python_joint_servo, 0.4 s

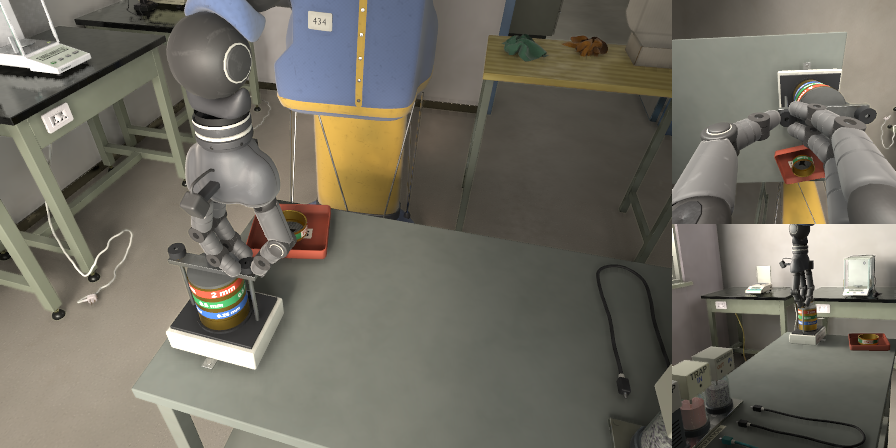R joints 124 2 -131 74 -61 42 -100, 899 50 169, 0 0 -100, -16 -99 0, 9, tips 0 -16 176, 15 15 177, -15 16 177. Torso joints 459. Base. Camera 1289 267 580, -75 -19 -63, -23 97 -1
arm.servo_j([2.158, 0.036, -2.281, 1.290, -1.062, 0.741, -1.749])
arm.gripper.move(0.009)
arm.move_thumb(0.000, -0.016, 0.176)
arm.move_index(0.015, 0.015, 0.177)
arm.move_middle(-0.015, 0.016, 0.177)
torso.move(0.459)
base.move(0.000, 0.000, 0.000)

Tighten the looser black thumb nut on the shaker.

arm.servo_j([2.075, 0.083, -2.115, 1.246, -1.254, 0.624, -0.992])
arm.gripper.move(0.000)
arm.move_thumb(0.000, 0.009, 0.163)
arm.move_index(0.015, -0.002, 0.169)
arm.move_middle(-0.015, -0.002, 0.169)
